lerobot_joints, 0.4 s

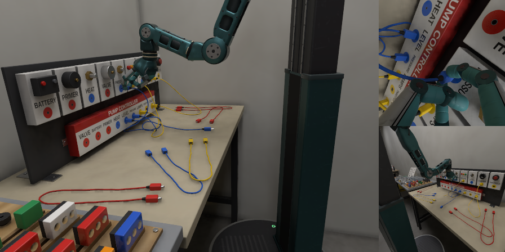R joints 16 17 97 0 -109 0, 564 -141 201, 69 -20 -70, 67 -20 71, 23, tips 0 27 114, 14 8 151, -13 8 150. Torso joints 818. Base. Camera 292 963 372, 3 -95 -30, -100 -1 -5
{"j1.pos": 16.1, "j2.pos": 17.5, "j3.pos": 96.9, "j4.pos": -0.1, "j5.pos": -108.7, "j6.pos": 0.3, "grip.pos": 15, "thumb_x.pos": 0.0, "thumb_y.pos": 27.4, "thumb_z.pos": 113.8, "index_x.pos": 14.1, "index_y.pos": 8.1, "index_z.pos": 151.0, "middle_x.pos": -13.2, "middle_y.pos": 7.6, "middle_z.pos": 150.0, "t1.pos": 817.8, "forward.pos": 0.0, "left.pos": 0.0, "turn_left.pos": 0.0}

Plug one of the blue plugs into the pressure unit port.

{"j1.pos": 16.1, "j2.pos": 18.2, "j3.pos": 95.7, "j4.pos": -0.1, "j5.pos": -108.2, "j6.pos": 0.3, "grip.pos": 5, "thumb_x.pos": 0.0, "thumb_y.pos": 27.2, "thumb_z.pos": 113.1, "index_x.pos": -5.1, "index_y.pos": -3.0, "index_z.pos": 138.4, "middle_x.pos": 4.7, "middle_y.pos": -2.7, "middle_z.pos": 138.4, "t1.pos": 817.8, "forward.pos": 0.2, "left.pos": 0.0, "turn_left.pos": 0.0}
